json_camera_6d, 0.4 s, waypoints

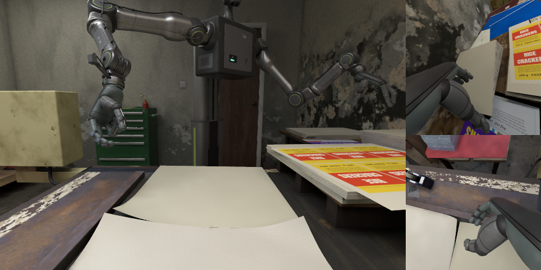R -251 -4 597, 57 70 -43, -72 68 16, 46, tips 18 24 148, 28 87 149, 7 88 149, -12 48 78, -26 46 71. L 805 -150 1007, 0 99 16, -68 -12 72, 114, tips 18 13 147, 25 -124 148, 5 -124 149, -15 -125 145, -33 -123 122. Camera 306, 0 -99 -16
{"right": {"position": [-0.251, -0.004, 0.597], "rotation": [-0.402, -0.220, -0.889, -0.720, 0.676, 0.158], "gripper": 0.046, "thumb": [0.018, 0.024, 0.148], "index": [0.028, 0.087, 0.149], "middle": [0.007, 0.088, 0.149], "ring": [-0.012, 0.048, 0.078], "little": [-0.026, 0.046, 0.071]}, "left": {"position": [0.805, -0.150, 1.007], "rotation": [-0.730, 0.111, -0.674, -0.683, -0.116, 0.721], "gripper": 0.114, "thumb": [0.018, 0.013, 0.147], "index": [0.025, -0.124, 0.148], "middle": [0.005, -0.124, 0.149], "ring": [-0.015, -0.125, 0.145], "little": [-0.033, -0.123, 0.122]}}

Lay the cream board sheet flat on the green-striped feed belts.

{"done": true}
